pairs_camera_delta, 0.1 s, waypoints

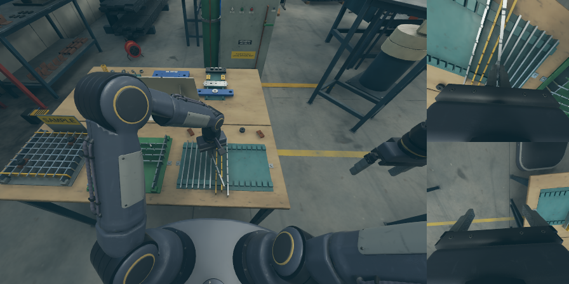R 497 90 511, 0 60 80, -100 -2 2, 110. L -7 55 731, 0 60 80, -95 26 -19, 5. Base. Camera 723, 0 -60 -80

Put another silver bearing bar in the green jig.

R: position x=+0 y=+0 z=+0 rotation rx=+0.1 ry=+0.1 rz=+0.0 | L: position x=-50 y=+0 z=+0 rotation rx=+0.0 ry=-5.5 rz=-7.4 grip=-5 | base forward=+0 left=+0 turn_left=+0.0
